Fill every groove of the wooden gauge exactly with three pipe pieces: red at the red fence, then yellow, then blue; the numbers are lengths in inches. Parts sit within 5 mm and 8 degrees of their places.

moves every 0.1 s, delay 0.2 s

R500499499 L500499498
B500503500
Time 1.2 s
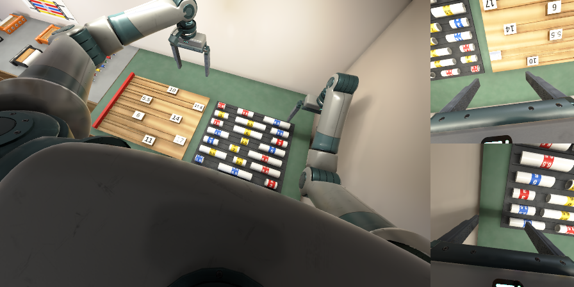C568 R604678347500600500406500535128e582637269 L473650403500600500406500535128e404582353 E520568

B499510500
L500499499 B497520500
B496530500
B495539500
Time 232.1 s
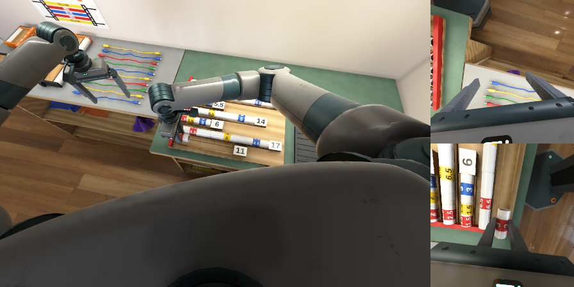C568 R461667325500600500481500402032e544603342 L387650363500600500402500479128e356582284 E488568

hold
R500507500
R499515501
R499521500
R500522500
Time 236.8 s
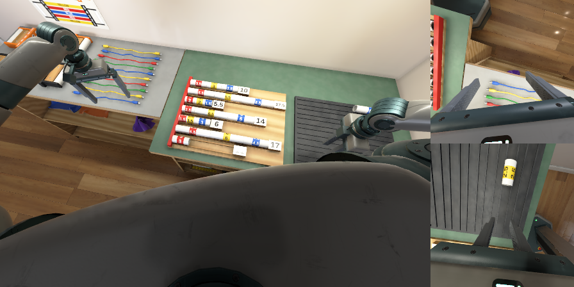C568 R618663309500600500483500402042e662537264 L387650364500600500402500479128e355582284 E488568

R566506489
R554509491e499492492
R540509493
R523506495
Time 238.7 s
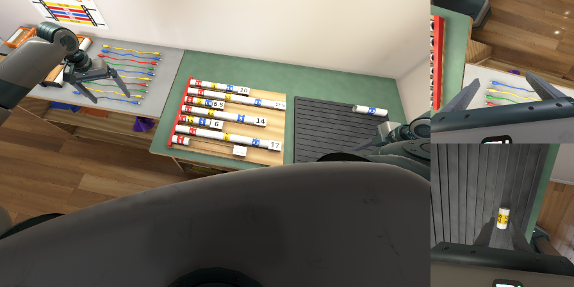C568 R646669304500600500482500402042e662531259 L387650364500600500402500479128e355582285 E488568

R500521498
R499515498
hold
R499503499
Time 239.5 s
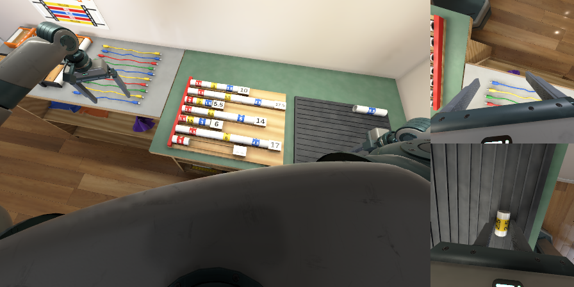C568 R646678304500600500482500402042e662537264 L387650364500600500402500479128e355582285 E488568

hold
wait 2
R499487499
R496475500
R481466502
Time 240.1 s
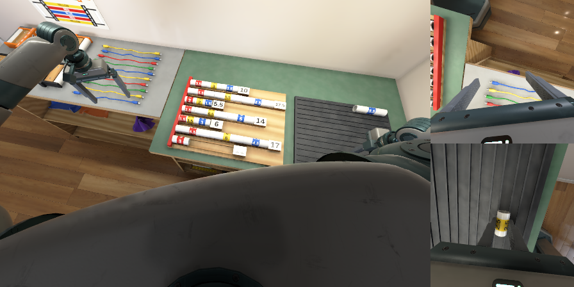C568 R646677304500600500482500402032e662536264 L387650364500600500402500479128e355582284 E488568

R462465505e500491487
R444474508500501500500
R435485510
R430494510
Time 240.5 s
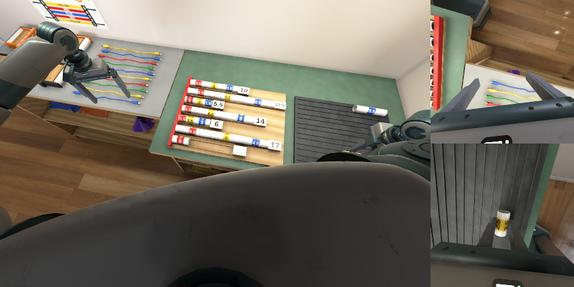C568 R636667306500600500481500402032e662532260 L387650364500600500402500479128e355582285 E488568

R429498510
R428499510
R428499509
R427499510
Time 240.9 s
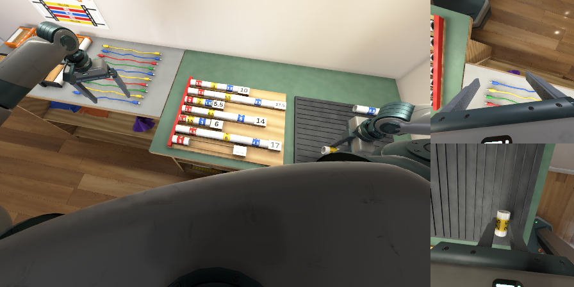C568 R613665309500600500481500402032e662541268 L387650364500600500402500479128e355582284 E488568

R428499509
R428499509
R428499509e473550559
R428499508e465551562
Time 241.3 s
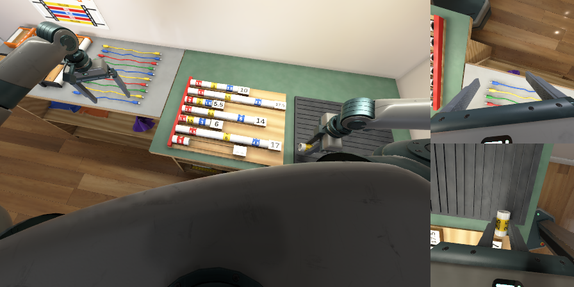C568 R589665312500600500481500402032e658556284 L387650364500600500402500479128e355582284 E488568

R428499508e459550563
R428499507e451549563
R428499507
R428499507
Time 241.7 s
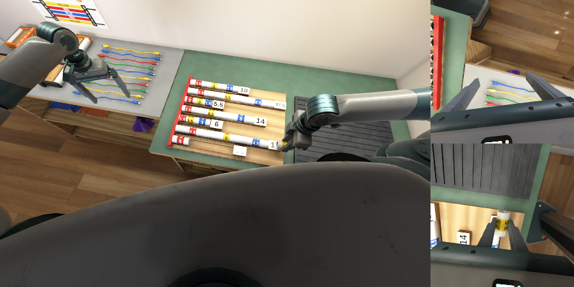C568 R566665315500600500481500402032e646573304 L387650364500600500402500479128e355582284 E488568

R428499506
R428499506
R428499505
R428499505
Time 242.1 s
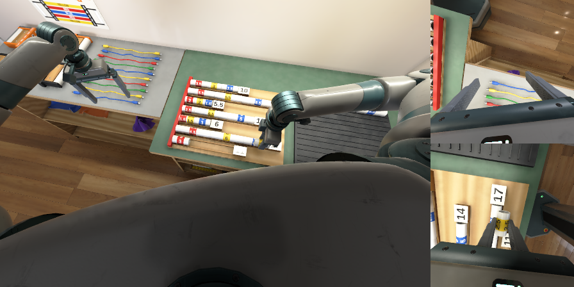C568 R542666318500600500481500402032e626588322 L387650363500600500402500479128e355582284 E488568

R427499505
R428499505e423521532
R428499505e423516528
R429499504
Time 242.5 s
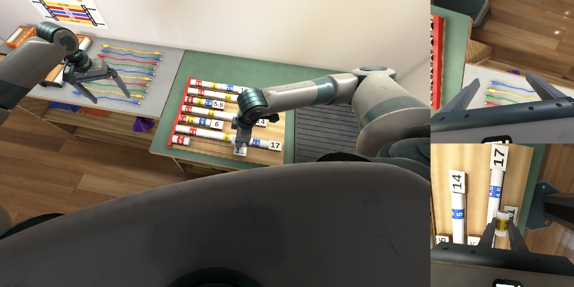C568 R518666320500600500481500402032e601598335 L387650363500600500402500479128e356582284 E488568

R428499504
R429500504
R432502504
R444502502
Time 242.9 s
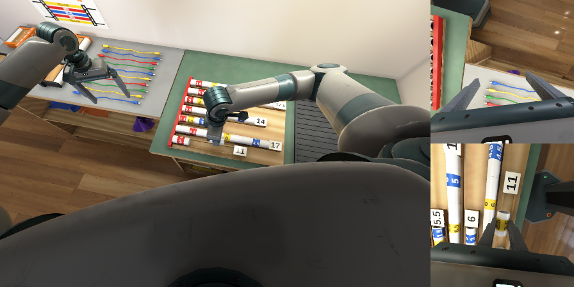C568 R494666322501600500481500402032e576602342 L387650363500600500402500479128e356582284 E488568

R458502502
R476501501
hold
hold
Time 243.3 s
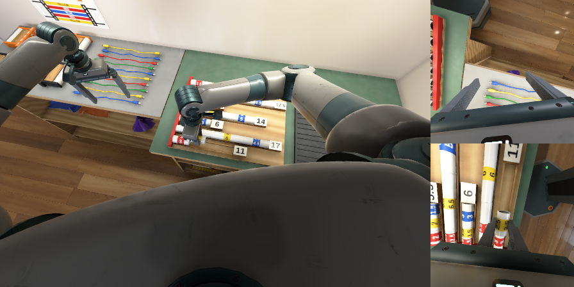C568 R478667322501600500481500402032e560604342 L387650363500600500402500479128e356582284 E488568

hold
hold
hold
hold
hold
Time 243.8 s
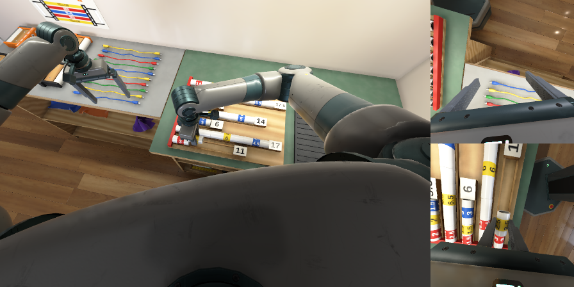C568 R477667323500600500481500402032e560604342 L387650363500600500402500479128e356582284 E488568

R503500499
hold
hold
hold
hold
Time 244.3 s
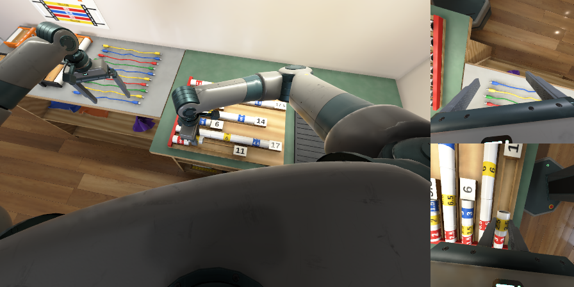C568 R478667323500600500481500402032e560604342 L387650363500600500402500479128e356582284 E488568

R502506499
R502514499
R502520499
R500522499
R499519499
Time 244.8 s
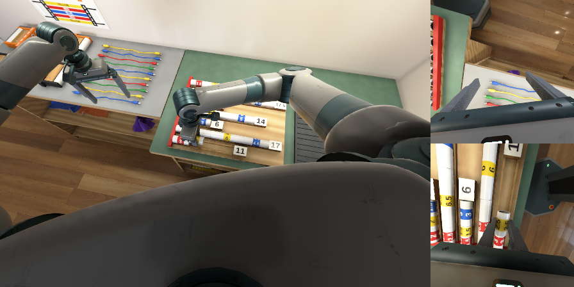C568 R478671322500600500481500402032e561606341 L387650363500600500402500479128e356582284 E488568

R498515500
R498510500
R499507500500500500510
R500503499
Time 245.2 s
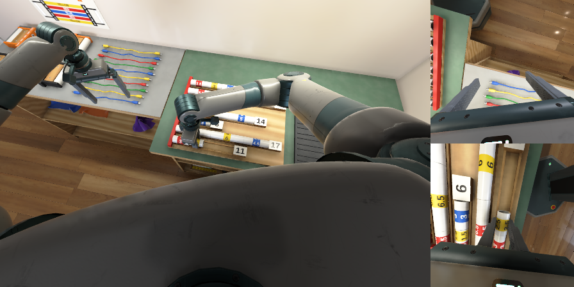C568 R477677323500600500481500402032e560608340 L387650363500600500402500479128e356582284 E488568

hold
hold
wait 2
R501487499
R504474500
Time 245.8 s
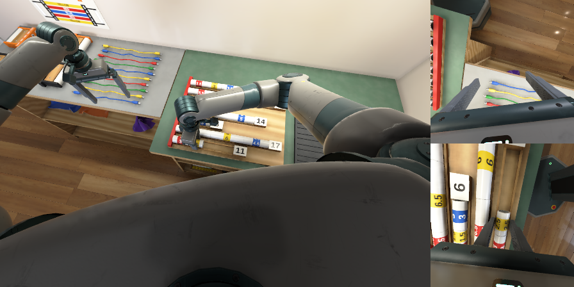C568 R477678323500600500481500402042e560609339 L387650363500600500402500479128e356582284 E488568

R517462503
R534459506e530476513
R552468510e549475510
R563480512500499500500
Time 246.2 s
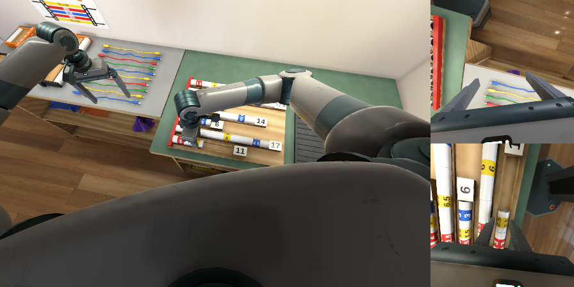C568 R481668324500600500481500402042e564604342 L387650363500600500402500479128e356582284 E488568

R570491513
R572496513
R572498513
R572499513
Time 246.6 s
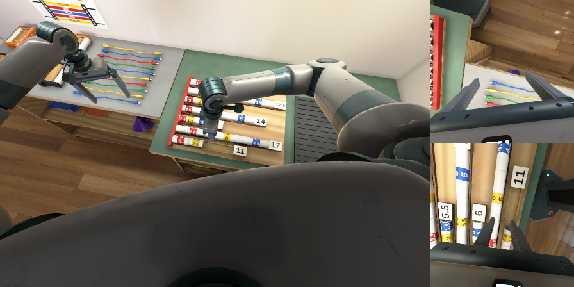C568 R502663328500600500481500402042e586597342 L387650363500600500402500479128e356582284 E488568

R572499513
R572499513
R572499514
R572499514
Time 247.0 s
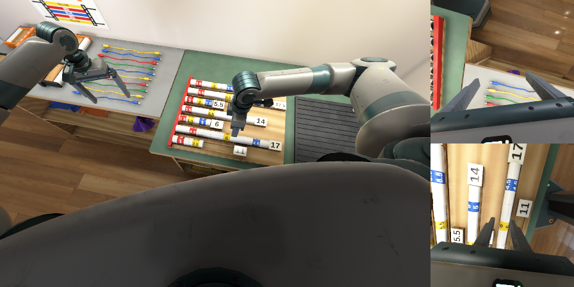C568 R526662333500600500482500402042e611590334 L387650363500600500402500479128e356582284 E488568

R572499514
R572499514e554465461
R572499513
R571499513
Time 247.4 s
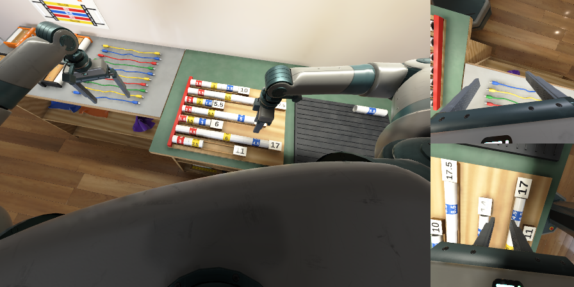C568 R549663338500600500482500402042e631580321 L387649363500600500402500479128e355582284 E488568

R571499514
R571499514
R572499514
R572499513
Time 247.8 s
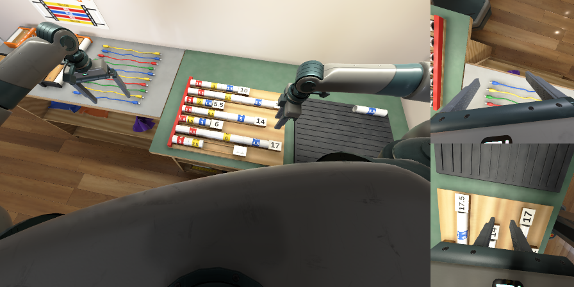C568 R573663343500600500482500402042e645569307 L387650363500600500402500479128e355582284 E488568

R572499513
R571498513
R571498513
R571498513
